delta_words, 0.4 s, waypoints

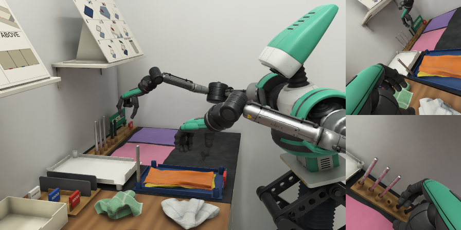R -204 381 1489, -15 99 4, -96 -15 23, 31, tips 15 24 124, 23 70 126, 6 70 125, -10 40 66, -22 39 59. L 62 347 926, -15 97 20, 62 25 -75, 41, tips 15 -19 124, 21 -75 125, 4 -75 125, -13 -75 122, -28 -77 110. Base. Camera 556, 0 25 97, 100 0 0

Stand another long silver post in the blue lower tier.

R left 70 down 15 away 31 cw 1 open 1t500500500i500500500m500499500r500500499l500499500 L up 1 cw 1 open 1t500500500i500501500m500500500r500502500l500500500 B501500500
